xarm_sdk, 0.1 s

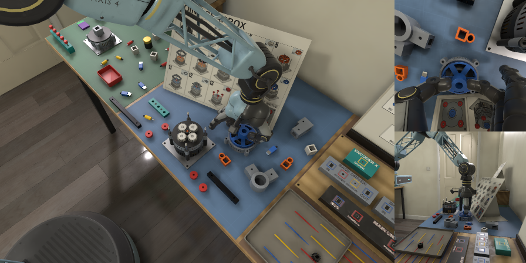R 746 -389 42, -2 -2 -100, 1 100 -2, 26, tips 0 -28 157, 30 95 176, 0 21 160, -30 103 174. Camera 331 -525 746, 41 31 -86, 58 -82 -2
arm.set_servo_cartesian([746.1, -388.5, 42.1, -179.0, -0.9, 179.4])
arm.set_gripper_position(148)
arm.move_thumb(0.0, -28.3, 157.4)
arm.move_index(30.3, 95.1, 176.3)
arm.move_middle(0.0, 21.4, 159.5)
arm.move_ring(-30.3, 102.7, 173.6)

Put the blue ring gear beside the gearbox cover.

arm.set_servo_cartesian([745.7, -388.4, 37.0, -179.0, -0.8, 179.4])
arm.set_gripper_position(64)
arm.move_thumb(0.0, -20.9, 154.5)
arm.move_index(30.3, 94.8, 176.5)
arm.move_middle(0.0, 9.6, 154.3)
arm.move_ring(-30.3, 108.0, 169.9)
